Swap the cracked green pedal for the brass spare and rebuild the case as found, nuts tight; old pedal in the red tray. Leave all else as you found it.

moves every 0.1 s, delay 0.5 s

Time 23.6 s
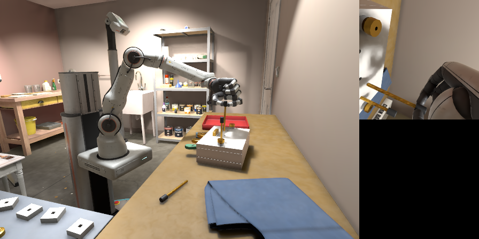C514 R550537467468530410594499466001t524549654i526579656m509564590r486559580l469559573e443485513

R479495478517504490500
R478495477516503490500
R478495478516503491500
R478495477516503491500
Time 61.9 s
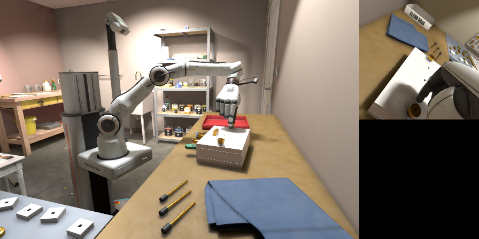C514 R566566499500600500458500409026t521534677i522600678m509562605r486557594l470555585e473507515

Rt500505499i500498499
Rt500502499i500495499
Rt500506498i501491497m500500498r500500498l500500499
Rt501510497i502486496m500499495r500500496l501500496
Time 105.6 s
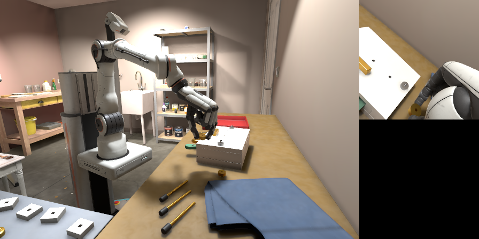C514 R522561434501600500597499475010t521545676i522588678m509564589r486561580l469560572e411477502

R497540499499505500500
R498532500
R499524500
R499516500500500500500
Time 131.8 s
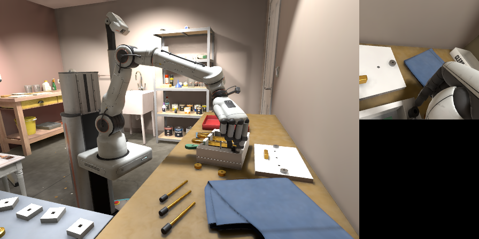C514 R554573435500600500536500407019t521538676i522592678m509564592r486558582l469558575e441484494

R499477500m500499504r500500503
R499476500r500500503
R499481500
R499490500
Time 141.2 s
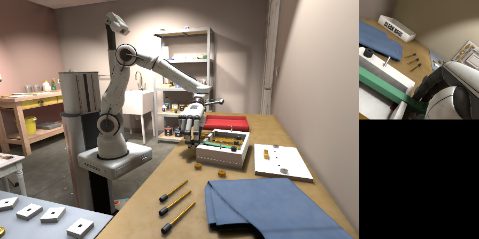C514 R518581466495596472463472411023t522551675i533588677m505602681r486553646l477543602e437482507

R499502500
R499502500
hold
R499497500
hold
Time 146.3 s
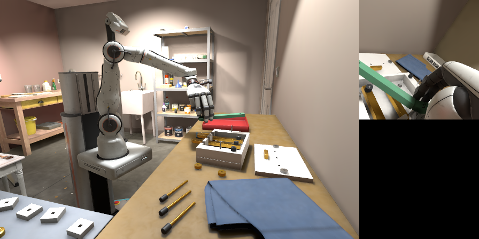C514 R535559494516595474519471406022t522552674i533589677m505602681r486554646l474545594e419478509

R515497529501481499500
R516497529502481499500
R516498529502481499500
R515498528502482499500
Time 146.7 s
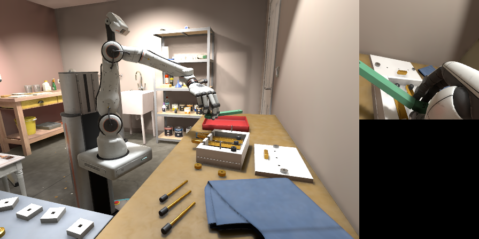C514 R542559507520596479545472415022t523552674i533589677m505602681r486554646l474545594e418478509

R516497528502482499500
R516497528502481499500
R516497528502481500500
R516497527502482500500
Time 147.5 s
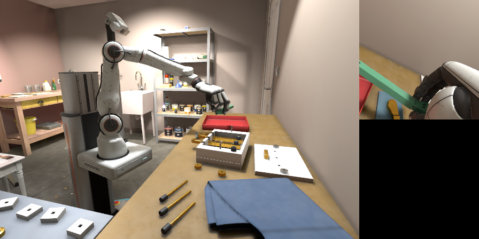C514 R557559534526596492585474454022t523552674i533589677m505602681r486554646l474545594e419478510

R517497527502481500500
R516496527503481500500
R517496527503482499500
R517498527503482499500
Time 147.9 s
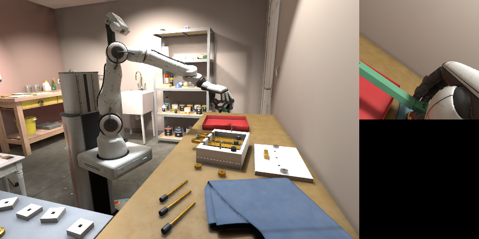C514 R565559547525597499595475479022t523552674i533589677m505602681r486554646l474545594e423479511

R517502527503483500500
R516508526503484500500
R512522522502486500500
R508533515503490499500
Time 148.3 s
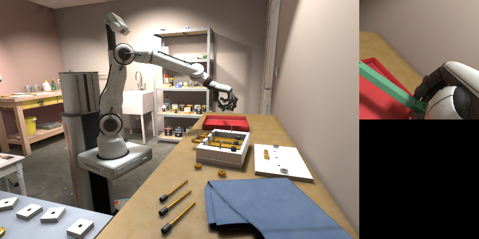C514 R572559560522597505597478507022t523552674i533589677m505602681r486554646l474545594e431481514

R504531508503495499500
R501521502
R499509500
hold
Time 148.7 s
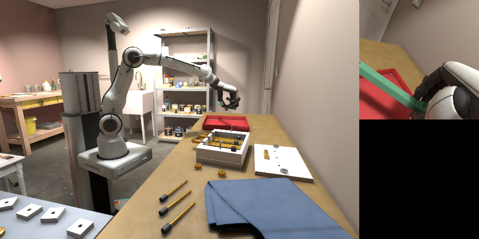C514 R579561572519598510592479532022t523552674i533589677m505602681r486554646l474545594e442485517

hold
R498497500502500501500
hold
R499498499502500501500
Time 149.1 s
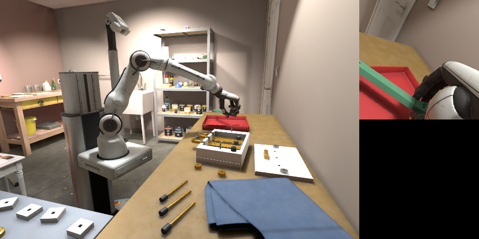C514 R582575577518598512589478541022t523553674i533589677m505602681r486554646l474545594e449489519

R499497499
hold
R499496500502500500500
hold
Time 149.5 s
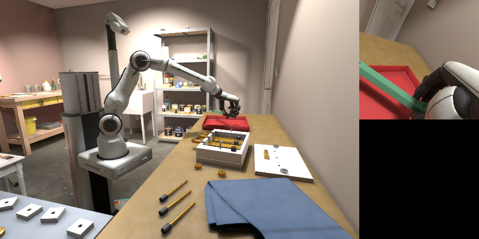C514 R582576577518597513589478541022t523553674i533589677m505602681r486554646l474545594e449489519

R498502498
R497509496
R497515495
R498515496
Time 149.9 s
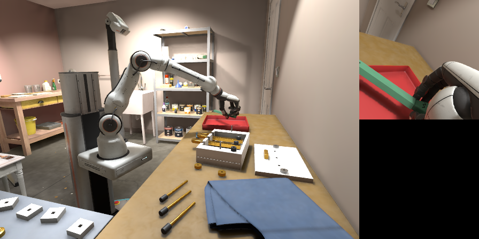C514 R582576577517597514589478541022t523553674i533589677m505602681r486554646l474545594e450489518

R498514498
R498515500
R498514501
R498512500
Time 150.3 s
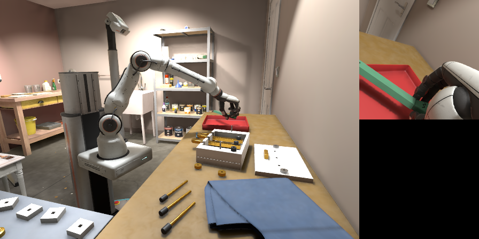C514 R581578576517597515589478541022t523553674i533589677m505602681r486554646l474545594e450489518

R498507500
R498502500
R498501500501500501500
hold
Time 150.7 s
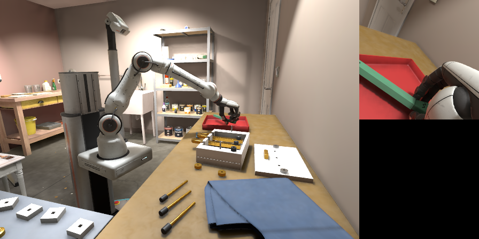C514 R581586575517597515589478540022t523553674i533589677m505602681r486554646l474545594e452490519

hold
hold
Rt500488500i500507499m500503500r500501500l500502497
Rt501484500m500505500
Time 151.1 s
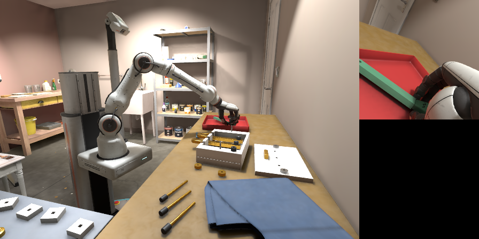C514 R581590575518597515589478540022t523553674i533590677m505602682r486554646l474545594e453491519

Rt501483500i500507499m500506500l500502497
R499502500500500500500t500481501i501507500r500500501l499501497
Rt499486503i500501501m500499500
R498503500t497491504i500498501m500496500
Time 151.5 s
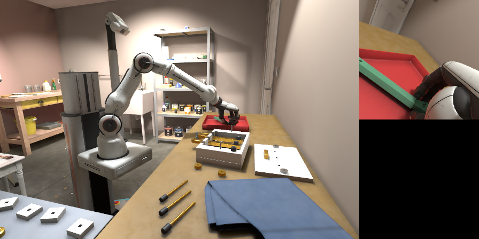C514 R581590575517597515589478540022t523554673i533590677m505602682r486554646l474545594e453491519

Rt495493504i500496501
Rt494493503i500497500
Rt493493502
Rt492493502
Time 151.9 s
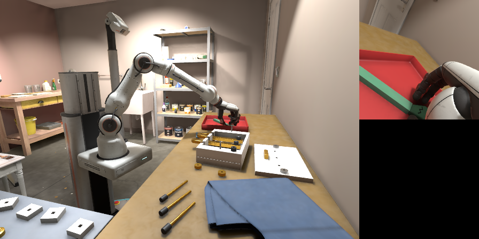C514 R581590575517597515589478540042t525540672i534600676m505608682r486554647l474548589e453491519

Rt492493502
hold
R499504499
R500497498
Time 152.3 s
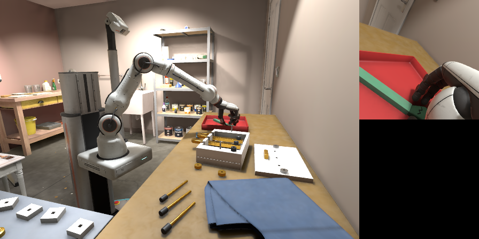C514 R581589575517597515589479540038t523541674i534596677m505604682r486554647l473548589e453491519

R500489498t496492501
R500480499t500494501
R499475500t504497501i499500501m500501499
R499478499i498500501m500503498
R500485499t503499500i497499500m500504497
R500492499m501502498
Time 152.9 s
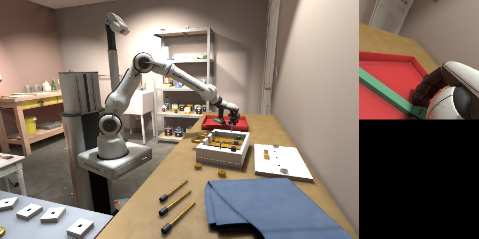C514 R581588575516598515589479540040t518538675i534596677m505604682r486554647l473548589e453491519

Rt501500500
Rm500500499
hold
Ri499501500
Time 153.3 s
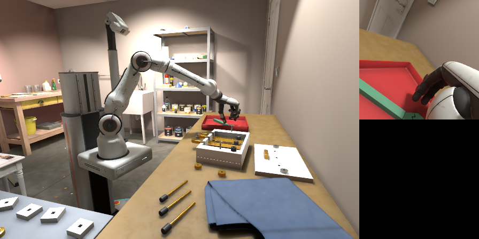C514 R581580575517597515589479540047t519532677i533596678m505605681r486554647l473548589e450489518

Rt500495501i499508502m500494497r500499499
Rt500481503i497525504m501475483r501497493l500501499
Rt501469502i495539502m502458455r501495471l499503498
Rt501461497i493539497m503464441r500498461l498504499
Rt500471495i494528494m502481454r498506460l498504500
Rt500483496i497514496m501496478l498504499
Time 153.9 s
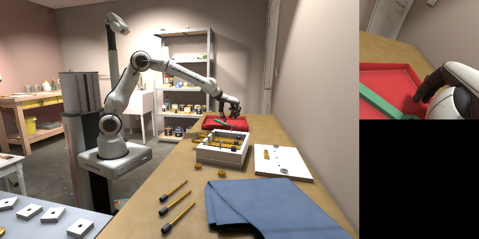C514 R581578575517597515589479540048t521532677i530595678m505607678r486554647l473548589e450489518

Rm500498491l499502500
Rm500501493r500502497l500501499
Rl500501499
R499497500t500510502i500497501
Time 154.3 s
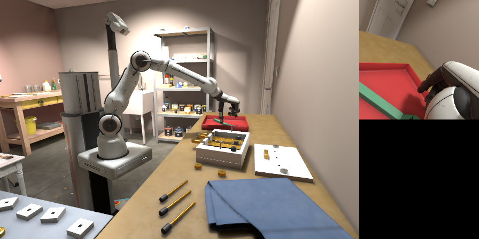C514 R581578575517597515589479540078t522501679i525634680m507565633r488549618l472550587e450489518

R499488500t500516502i500492502l500501499
R499478498500499500500t500517501i500489501
R496474491499494500500t500512500i500489501
R492479484498489500500t500511500i500489500
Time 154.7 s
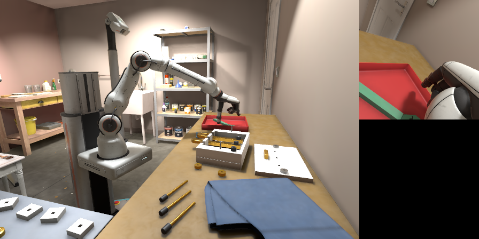C514 R581578575517597515589479540099t521484675i522648676m508561608r486556595l470554586e450489518

R489488478498486501500t500513500i500488500
R487495475498483502500t500514500i500489500
R487499474498481502500t500511498i500489500
R487500474498481502500t500509495i500488500
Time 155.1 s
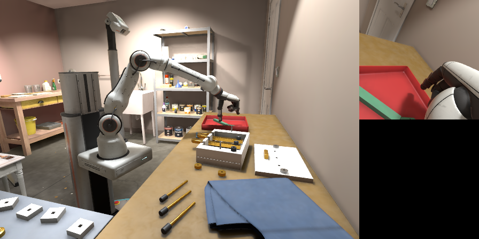C514 R581573575517597515589478541081t522499677i522640678m508562605r486557594l470555585e449488517

R486500473497481502500t500508488i500489495
R486500473497482502500t501509483i500488487
R486500474497482502500t500504490i501488479
R487500474497481502500t501504491i502490484
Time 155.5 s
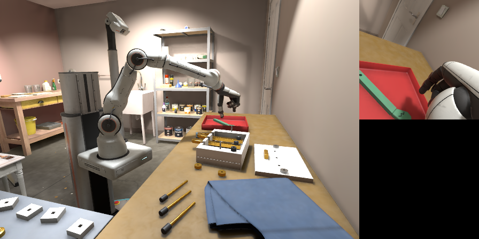C514 R577568566513598514579481559058t522514677i522625678m508562605r486557594l470555585e447487513

R486500474497481503500t501507495i501496492
R486500474497482503500t502511494i500500503m500500499r500500498l500500499
R486501475497482503500t500501498i500497500m500500501r500500499
R486504474497482503500t500499499i500497498m500500501
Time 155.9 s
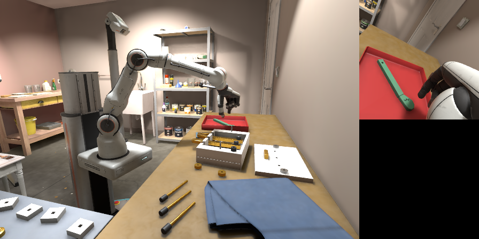C514 R571568555508599513560485579037t522528665i522609672m508562605r486557594l470555585e449488509

R486514475497482503500t500498500i501498497r500500501
R487525477497483502500t500502500i500497499l501500501
R489536483498487502500i500499500
R492539490499492502500
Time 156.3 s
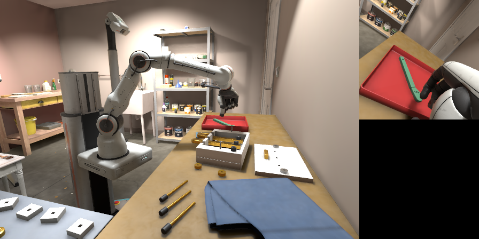C514 R565568544504599510536490593024t524536655i523600658m508562605r486557594l470555585e454490505

R494534495499496502500
R496524498
R498510499
hold
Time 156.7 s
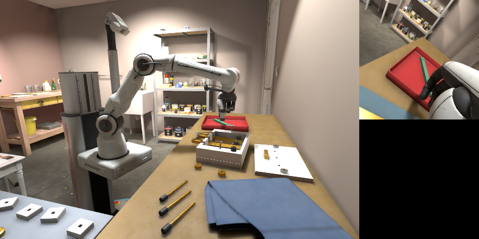C514 R560574533500600506510494599023t524535655i524597656m508562606r486557594l470555584e460494502

hold
R499499500
R499501499
R498506496500501500500
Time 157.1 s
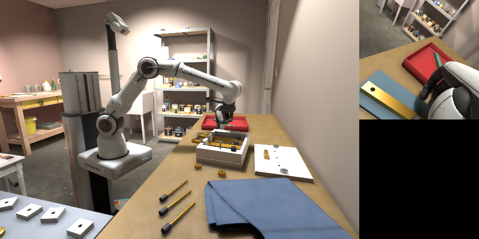C514 R558588531498600505503496600021t524537655i524597656m509562606r486557594l470555585e464498501

R497511494500502500500
R497514496
R498513499
R499507499
hold
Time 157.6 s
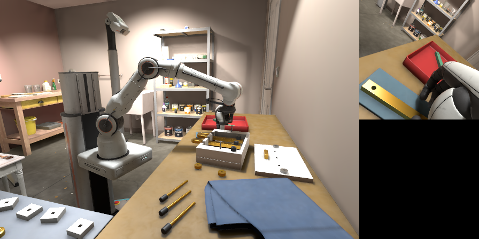C514 R557589531497600504503496600021t524537655i524597656m509562606r486557594l470555585e464498501

hold
Rt500502501i500497500
Rt500503501i500495500
hold
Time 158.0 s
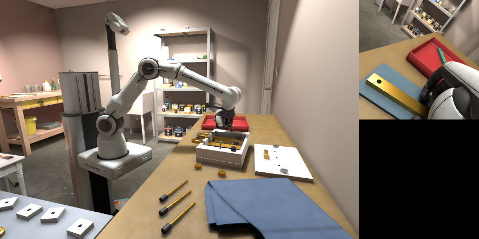C514 R557595529497600504505496600021t524537654i524597656m509562606r486557594l470555585e465499500

Rt500503500i500495500
Ri501495500
Rt500503500i501495500
Rt500503501i501495500
R498502500t500503501i500495500
Rt500504500i500495500
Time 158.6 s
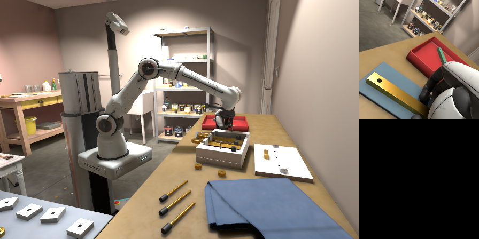C514 R557595529497600504505496600018t524538654i524594656m509562606r486557594l470555585e465499500

Rt500504500i500495500
Rt500504500i500495500
Rt500499500i500495500
Ri501495500
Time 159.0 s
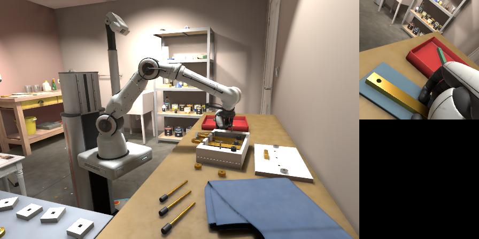C514 R557595529497600504505496600014t524540654i525590657m509562606r486557594l470555585e465499500

Ri501495500
Ri501495500
Ri500495500
Rt500507499i500496498m500500499r500500499l500500499
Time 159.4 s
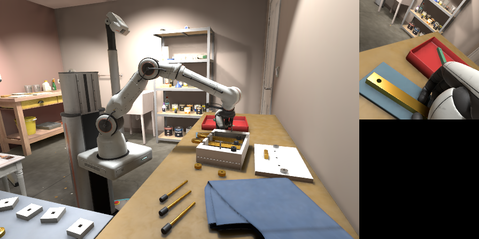C514 R557595529497600504505496600010t524543654i525586657m509562606r486557594l470555585e465499500

Rt502515496i502489494m500500496r500500496l500501497
Rt503523492i504482490m500499495l501500496
Rt503523491i504481489m500500495r500500496l501501496
Ri502479488m500500495r500500496l501501496
Rm500500496r500500496
Rm500500496r500501496l500501497
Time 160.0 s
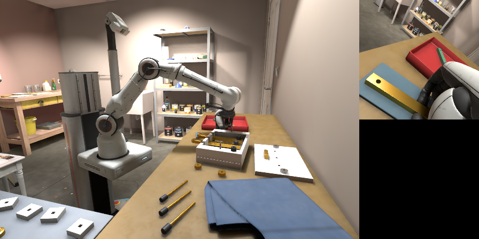C514 R557595529497600504505496600009t524541654i526581657m509562605r486557594l470555585e465499500

Rm500500496r500501496l500501497
Rm500500496r499501496l500501497
R499499500m500500496r499501496l500501497
R499488500m500501496l500501497
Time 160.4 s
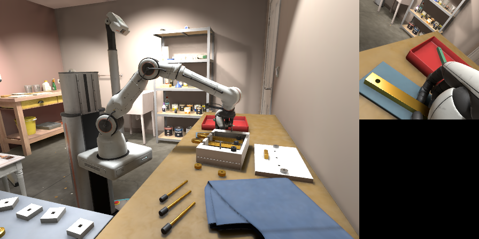C514 R557595529497600504505496600006t524545654i526581656m509562599r486557589l470556580e465499500

R500474499
R500457498500502499500t503523489m500502498r500502498l500501498
R499447497500504499500
R498442493500506500500
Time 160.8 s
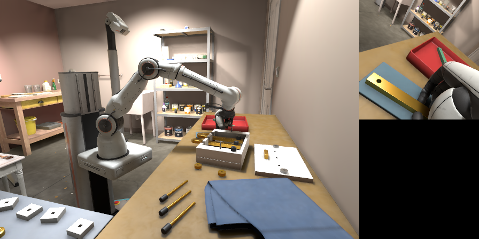C514 R557595529497600504505496600006t524545654i526581657m509562594r486558584l470558576e465499500

R497444489500509500500r499502499
R495454485499514500500
R493466483499518501500
R492477482500519501500
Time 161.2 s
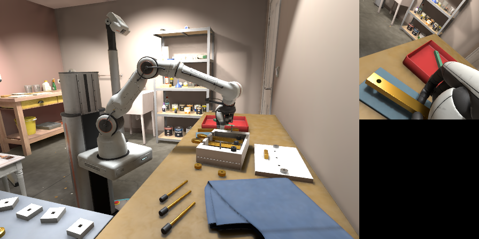C514 R557586528497600504506496600006t524545655i526581657m509563590r486559581l469559573e462497500

R492487481499519500500
R492493483499518500500
R492496482499518500500
R491497482499519499500
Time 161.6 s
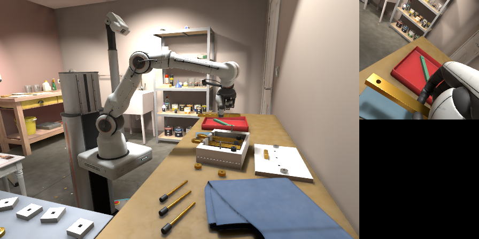C514 R556564524498600504520496598007t523545655i526581657m509564589r485561579l469560572e454490500

R491497482499519499500
R491496482499519500500
R492497482499518500500
R492497483498518500500
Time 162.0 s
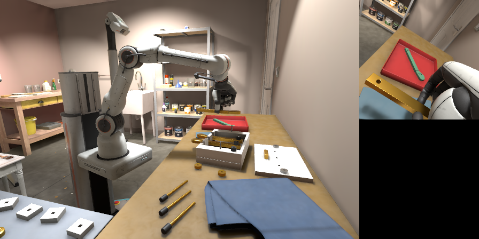C514 R553558516498600504547497588007t523545655i526581657m509564589r485561579l469560572e442485499

R491497482498519500500
R491497482499519500500
R492497482499518500500
R492497482498518500500
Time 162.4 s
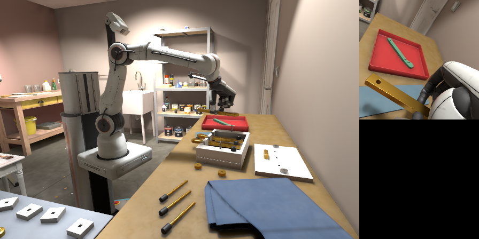C514 R550558508499600504571498571007t523545655i526581657m509564589r485561579l469560572e431481500

R492496482498518500500
R492496482498518500500
R492497482498519500500
R491497482498519500500
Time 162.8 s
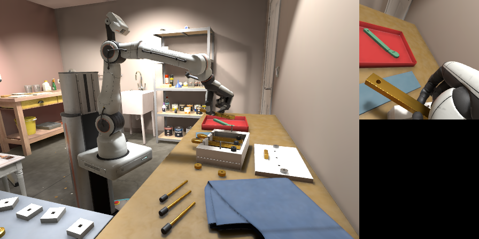C514 R547558501499600504588499547007t523545655i526581657m509564589r485561579l469560572e422479502

R492497482498519500500
R492497482498518500500
R492497482498518501500
R492497482498518501500
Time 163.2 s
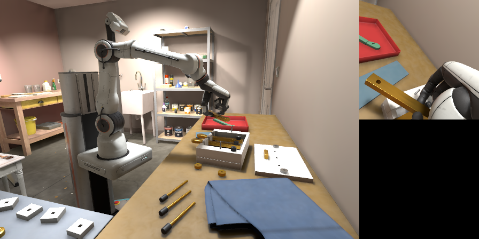C514 R544558493500600503598500521007t523545655i526581657m509564589r485561579l469560572e414478503

R493497482498518501500
R492497483498519501500
R492497482498519501500
R493497482498518500500
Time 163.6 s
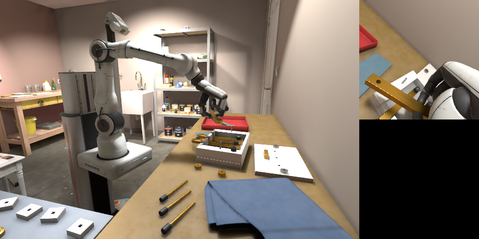C514 R541558485500600502600500492007t523545655i526581657m509564589r485561579l469560572e408477505

R493498482498519501500
R492498482498519501500
R492497482498518501500
R492497482498518501500
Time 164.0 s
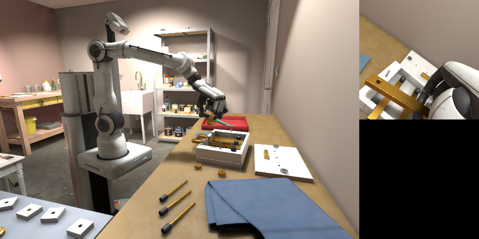C514 R538558477500600502593501464007t523545655i526581657m509564589r485561579l469560572e405477506

R493497482498519501500
R493498482499519502500
R493498481499519502500
R493498481498519501500
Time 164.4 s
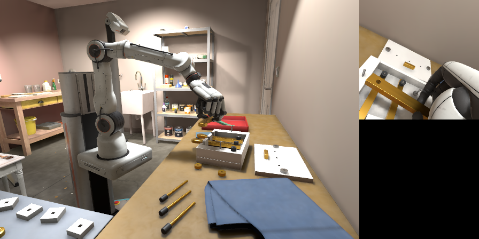C514 R535558470500600501579500439007t523545655i526581657m509564589r485561579l469560572e405477506

R492497482498518501500
R492497482499518502500
R493500482499518502500
R493511484499517501500
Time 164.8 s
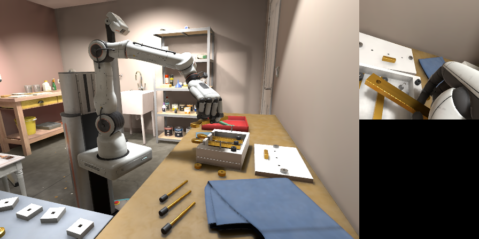C514 R532558462500600500559500419007t523545655i526581657m509564589r485561579l469560572e408477505

R494521487499514501500
R495524492499508502500
R497520497499503501500t505523489
R498509500
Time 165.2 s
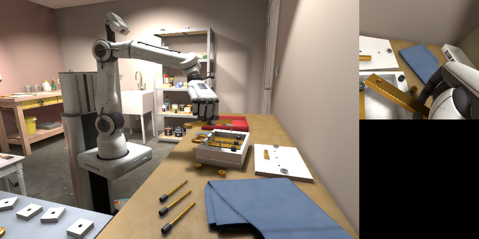C514 R529558454499600500534500406007t523545655i526581657m509564589r485561579l469560572e413478504

hold
hold
hold
R499499499
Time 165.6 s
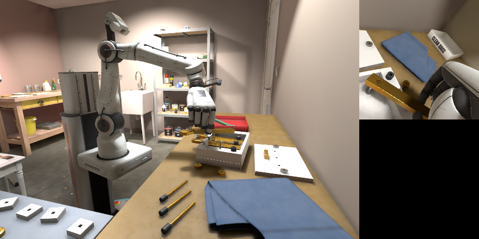C514 R526566448498600500514500401007t523545655i526581657m509564589r485561579l469560572e420478502

R498505499501499499500
R497513499502498498500
R497517499
R498518499
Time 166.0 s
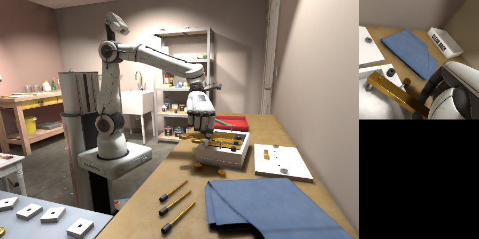C514 R526569448498600499514499401007t525545655i526581657m509564589r485561579l469560572e420478502

R499515500
R499509501
R499503501
Ri504480488
